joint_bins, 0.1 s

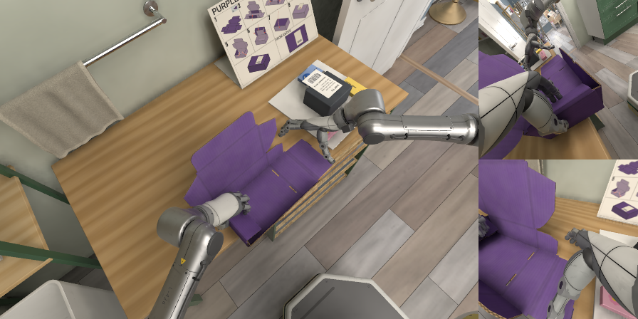R joints 26 57 -40 112 62 -47 47, 596 -217 847, -19 51 -84, 98 20 -10, 104, tips 6 -39 115, 25 142 112, 6 143 112, -11 143 108. L joints 44 46 -52 109 81 -60 -29, 570 87 852, 1 -6 -100, -5 100 -6, 49, tips 13 -20 134, 25 -84 135, 7 -86 135, -11 -81 131. Torso joints 735. Base. Camera 365 145 1627, 40 -21 -89, -62 -78 -9

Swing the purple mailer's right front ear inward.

126 125 127 132 120 128 132 255 128 128 128 128 128 128 128 128 128 128 128 128 128 128 128 128 128 128 128 82 128 128 128 128 128 128 128 128 128 128 128 128 128 128 128 128
